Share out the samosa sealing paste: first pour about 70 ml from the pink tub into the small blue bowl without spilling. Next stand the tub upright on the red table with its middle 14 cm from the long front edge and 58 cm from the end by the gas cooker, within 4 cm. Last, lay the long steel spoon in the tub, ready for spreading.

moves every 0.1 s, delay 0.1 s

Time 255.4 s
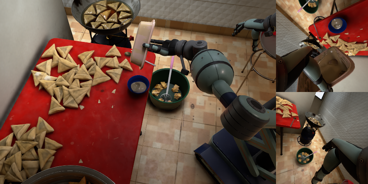C557 R621705446499600500444500583096t515488623i521606624m504606625r487607622e698663477 L507690418401491514498425434096t516515621i521390621m505395626r488395622e570649321

L515420498502500515500
L509498495500500499500
L489582496498499484500
L488534498499499494500
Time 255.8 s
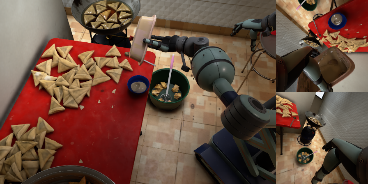C557 R621705447499600499444500583096t515488623i521606624m504606625r487607622e698663477 L508681419402485514502425434096t516515621i521390621m505395626r488395622e571647319

L507430499502500514500e513479499
L515439498502501511500
L502543496499500491500
L486578497497499485500
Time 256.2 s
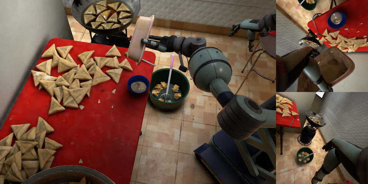C557 R619706448500600499444501583096t515488623i521606624m504606625r487607622e698664477 L507677419403482514504426433096t516515621i521390621m505395626r488395622e572647318

L495490499500500503500
L513417499503500516500e514476498
L512477496501500504500e500495509
L492576496498500485500e483517529
